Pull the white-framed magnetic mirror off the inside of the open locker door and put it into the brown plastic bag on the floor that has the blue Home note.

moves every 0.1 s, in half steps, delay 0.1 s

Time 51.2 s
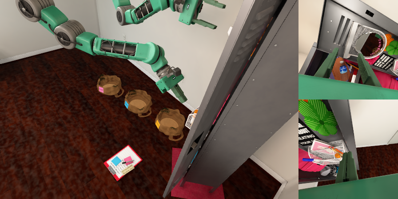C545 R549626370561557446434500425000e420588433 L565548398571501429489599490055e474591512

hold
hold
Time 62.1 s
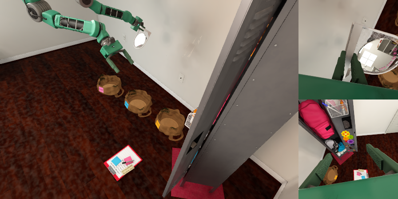C545 R478637446565557450439500421104e349594513 L502669649561562550453579460016e399587564

hold
hold
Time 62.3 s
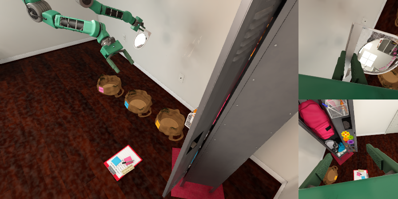C545 R478636446565557450439500421104e349594513 L502669648561562550453579460016e399587563

hold
L500500500
R500504500 L500504500
R500510500e500510500 L500510500e500510500
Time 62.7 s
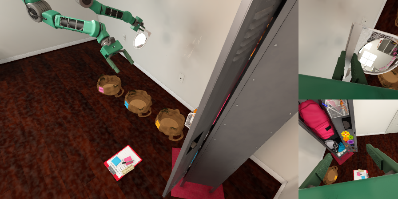C545 R478636446565557450439500421104e349594513 L502669649561562550453579460016e399587563

R500520500e500520500 L500518500e500520500
R500526500e500530500 L500526500e498528500
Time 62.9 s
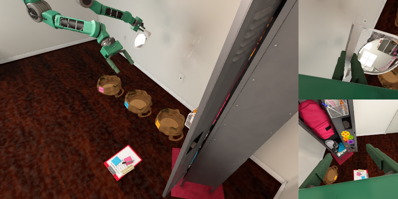C545 R478637446565557450439500421104e349595513 L502670649561561550453579460016e399587563

R500532500e500534500 L500532500e500534500
R500538500e500540500 L500538500e500540500
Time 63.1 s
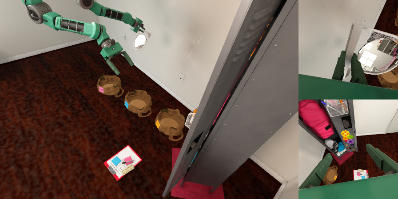C545 R478640446565557450439500421104e349597513 L502673649561562550453579460016e399590563

R500546500e500544500 L500544500e500544500
R500552500e500546500 L500550500e502548500
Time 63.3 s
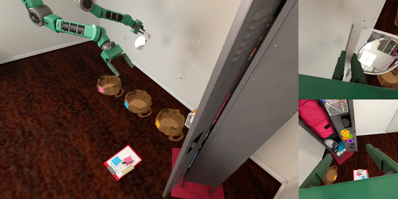C545 R478643446565557450439500421104e349601513 L502677649561562550453579460016e399594563

R500558500e500548500 L500556500e504550502
R500554500e500548500 L500554500e502550502
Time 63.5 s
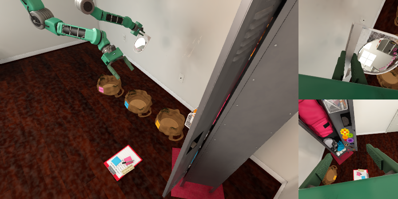C545 R478648446565557450439500421104e349606513 L502681649561561550453579460016e399598563

R500550500e500548500 L500550500e500548500
R502544500e500548500 L500546500e500546500
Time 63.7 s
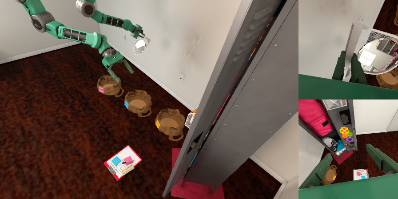C545 R478654446565558450439500421104e349610513 L502687649561561550453579460016e399603564

R500546500e500546500 L500546500e500546500
R500546500e500546500 L500544500e500546500
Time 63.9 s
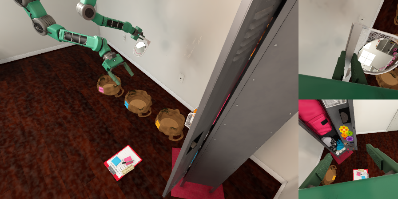C545 R478659446565557450439500421104e349615513 L502692649561561550453579460016e399608564

R500548500e500546500 L500546500e500546500
R500546502e500546500 L500544500e500546500
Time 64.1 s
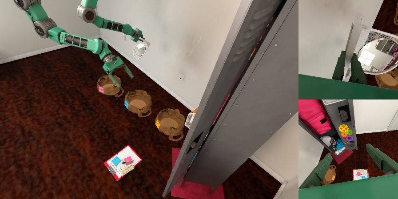C545 R478664446565557450439500421104e349622513 L502697649561561550453579460016e399614564

R502544500e500546500 L500546500e500546500
R500544500e500546500 L500544500e498546500
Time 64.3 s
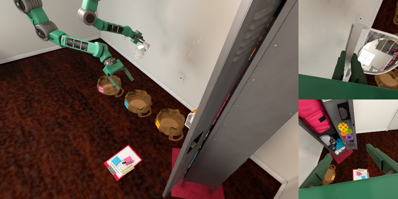C545 R478668446565557450439500421104e349624513 L502701649561562550453579460016e399617564

R500548500e500548500 L500546500e500546500
R500546500e500546500 L500544500e500546500
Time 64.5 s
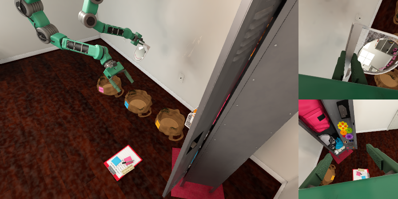C545 R478672446565557450439500421104e349629513 L502705649561562550453579460016e399621564

R500544500e500546500 L500544500e500546500
R500542500e500546500 L500542500e498546500
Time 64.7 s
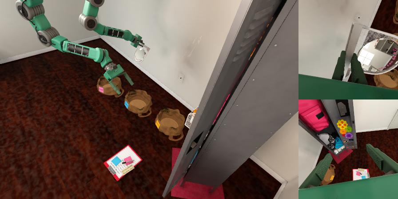C545 R478677446565557450439500421104e349633513 L502710649561562550453579460016e399626564

R500548500e500548500 L500546500e500546500
R500548500e500546500 L500548500e500546500
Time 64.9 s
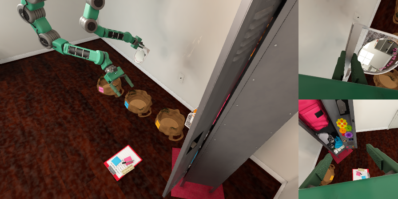C545 R478681446565557450439500421104e349638513 L502714649561562550453579460016e399630564

R500546500e500546500 L500546500e500546500
R500544500e500546500 L500542500e498546500
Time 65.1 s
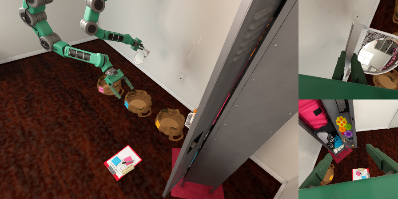C545 R478686446565557450439500421104e349642513 L502719649561562550453579460016e399635564

R500548500e500548500 L500546500e500546500
R500546500e500546500 L500546500e500546500
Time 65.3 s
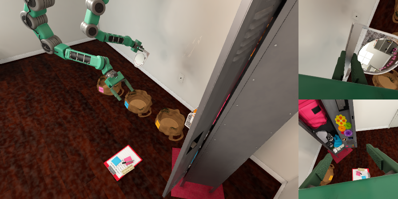C545 R478690446565557450439500421104e349647513 L502723649561561550453579460016e399639564

R500544500e500546500 L500546500e500546500
R500546500e500546500 L500546500e500546500
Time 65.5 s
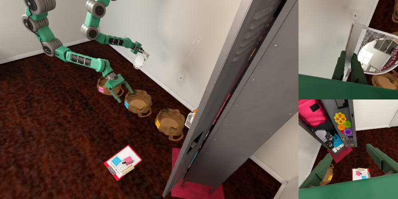C545 R478695446565557450439500421104e349651513 L502728649561562550453579460016e399644564

R500548502e500546500 L500546500e500546500
R502548502e500546500 L500546500e500546500
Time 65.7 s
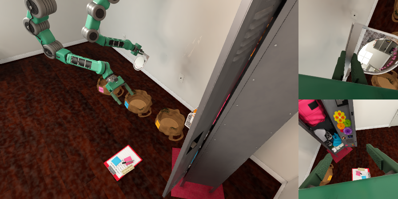C545 R478699446565557450439500421104e349656513 L502732649561562550453579460016e399648564

R502544500e500546500 L500542500e498544500
R500544500e500544500 L500544500e500544500
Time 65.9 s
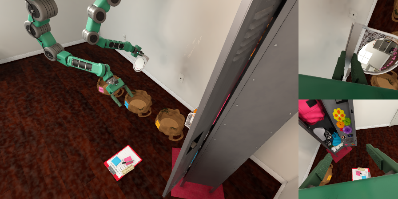C545 R478704446565557450439500421104e349660513 L502737649561561550453579460016e399653564

R500542500e500542500 L500542500e500542500
R500544500e500542500 L500544500e500544500
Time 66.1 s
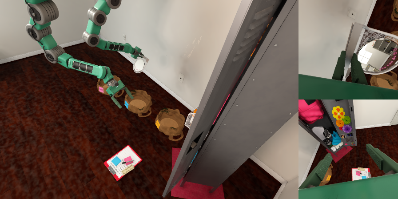C545 R478708446565557450439500421104e349665513 L502741649561561550453579460016e399657564

R500544500e500544500 L500542500e498544500
R500546500e500546500 L500544500e500546500
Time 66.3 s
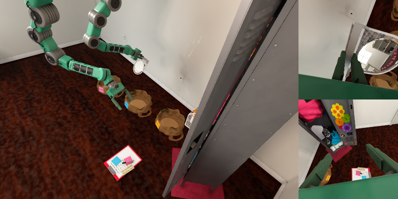C545 R478712446565557450439500421104e349669513 L502746649561561550453579460016e399661564

R500544500e500546500 L500544500e500544498
R500544500e500546500 L500544500e500544500
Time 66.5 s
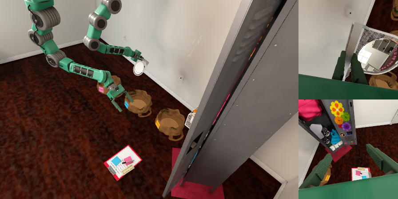C545 R478717446565557450439500421104e349673513 L502750649561561550453579460016e399666564

R500544500e500544500 L500544500e500544500
R500546500e500544500 L500544500e500544500
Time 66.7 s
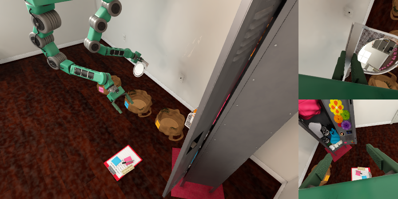C545 R478721446565557450439500421104e349678513 L502754649561561550453579460016e399670564

R500544500e500544500 L500542500e500544500
R500542500e500544500 L500542500e498544500
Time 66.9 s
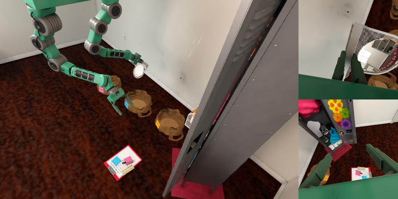C545 R478726446565557450439500421104e349682513 L502759649561561550453579460016e399674564

R500540500e500544500 L500540500e498544498
R500536500e500544500 L500536500e496542498
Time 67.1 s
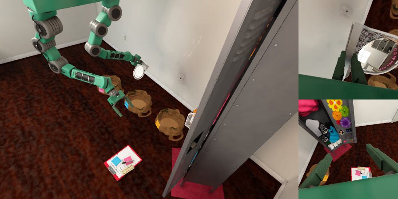C545 R478730446565557450439500421104e349686513 L502763649561561550453579460016e399679564

R500528500e500538500 L500528500e496534498
R500520500e500526500 L500520500e498524498
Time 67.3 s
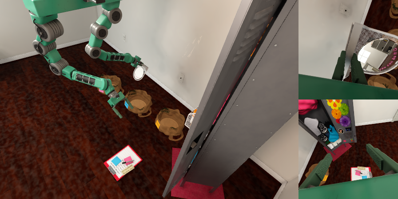C545 R478733446565557450439500421104e349690513 L502766649561561550453579460016e399683563

R500514500e500514500 L500512500e500514500
L500506500
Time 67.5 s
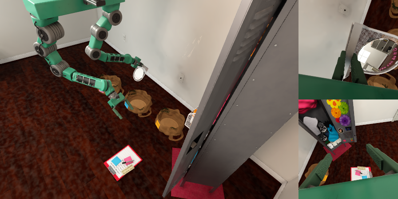C545 R478735446565557450439500421104e349693513 L502769649561562550453579460016e399686563

hold
hold
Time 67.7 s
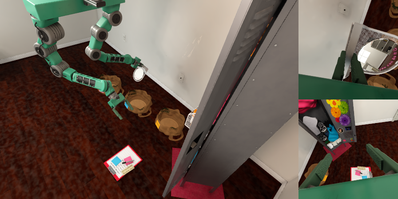C545 R478736446565557450439500421104e349694513 L502769649561561550453579460016e399686563

hold
R500508500e500508500 L500506500e500506500
R500516500e500518500 L500516500e500516500
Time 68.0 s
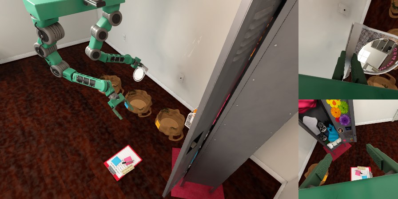C545 R478736446565557450439500421104e349694513 L502769649561561550453579460016e399686563

R500528500e500528500 L500528500e500530500
R502538500e500538500 L500538500e500538500
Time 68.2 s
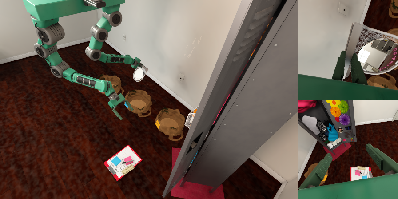C545 R478738446565558450439500421104e349695513 L502771649561562550453579460016e399688563

R500550502e500544500 L500548500e502544502
R500556502e500546500 L500556500e504548502
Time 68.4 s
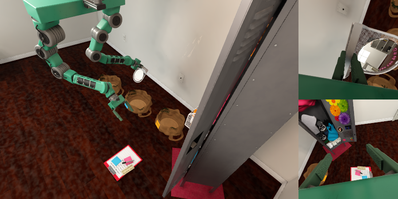C545 R478741446565557450439500421104e349699513 L502774649561562550453579460016e399691563

R500552500e500544500 L500552500e502548502
R500548500e500546500 L500546500e500546500
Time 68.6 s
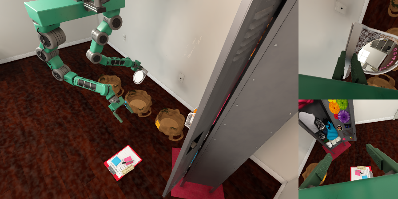C545 R478748446565557450439500421104e349705513 L502781649561561550453579460016e399698564

R500544500e500546500 L500542500e500544500
R500546500e500544500 L500546500e500544500
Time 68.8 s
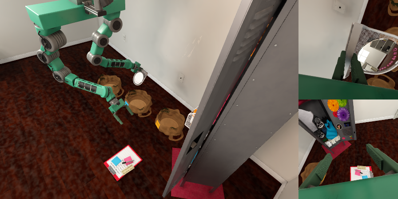C545 R478751446565557450439500421104e349708513 L502784649561561550453579460016e399700564

R500544500e500542500 L500544500e500544500
R500542500e500544500 L500542500e500544500
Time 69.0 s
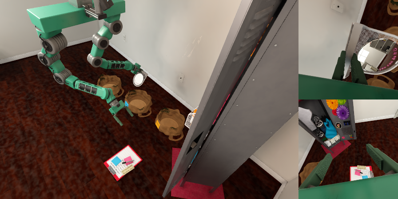C545 R478756446565557450439500421104e349712513 L502789649561561550453579460016e399705564

R500544500e500546500 L500542500e500544500
R502544500e500546500 L500542500e500544500
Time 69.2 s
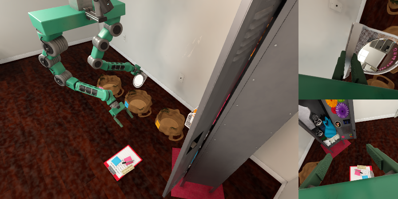C545 R478761446565557450439500421104e349719513 L502794649561562550453579460016e399711564

R502546500e500544500 L500544500e500544500
R500542500e500542500 L500542500e500544500
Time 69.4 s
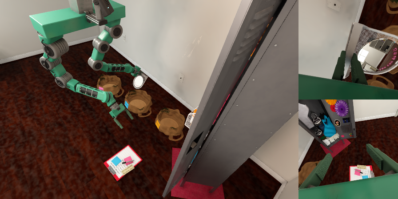C545 R478765446565557450439500421104e349723513 L502798649561561550453579460016e399715564

R500544500e500544500 L500544500e500544500
R500544500e500544500 L500544500e500544500
